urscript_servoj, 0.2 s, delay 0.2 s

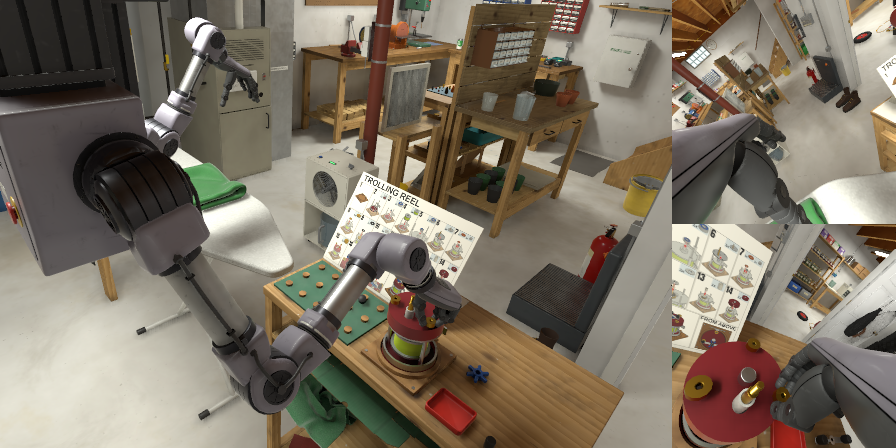R joints 12 24 108 8 -86 29, 518 -421 162, 0 1 -100, 91 -42 0, 16, tips 15 31 124, 22 62 125, 5 63 125, -12 41 58, -27 39 53. L joints 53 27 97 28 -112 3, 592 425 416, 0 0 -100, -100 0 0, 96, tips 15 12 123, 26 -105 124, 5 -106 125, -16 -106 122, -40 -102 103. Torso joints 804. Base. Camera -148 -771 805, 61 60 -51, 73 -68 7
servoj([0.2074, 0.4111, 1.8919, 0.1347, -1.5065, 0.5104]) # right
rq_move(212) # right
set_thumb([0.015, 0.031, 0.124]) # right
set_index([0.022, 0.062, 0.125]) # right
set_middle([0.005, 0.063, 0.125]) # right
set_ring([-0.012, 0.041, 0.058]) # right
set_little([-0.027, 0.039, 0.053]) # right
servoj([0.9230, 0.4737, 1.6895, 0.4922, -1.9525, 0.0581]) # left
rq_move(0) # left
set_thumb([0.015, 0.012, 0.123]) # left
set_index([0.026, -0.105, 0.124]) # left
set_middle([0.005, -0.106, 0.125]) # left
set_ring([-0.016, -0.106, 0.122]) # left
set_little([-0.040, -0.102, 0.103]) # left
set_torso([0.804])
set_base([0.000, 0.000, 0.0000])

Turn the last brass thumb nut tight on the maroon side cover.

servoj([0.2327, 0.3527, 1.8669, 0.0173, -1.5463, 0.5640]) # right
rq_move(208) # right
set_thumb([0.015, 0.031, 0.123]) # right
set_index([0.022, 0.063, 0.125]) # right
set_middle([0.005, 0.064, 0.125]) # right
set_ring([-0.012, 0.041, 0.060]) # right
set_little([-0.027, 0.038, 0.055]) # right
set_base([0.000, 0.000, -0.0002])
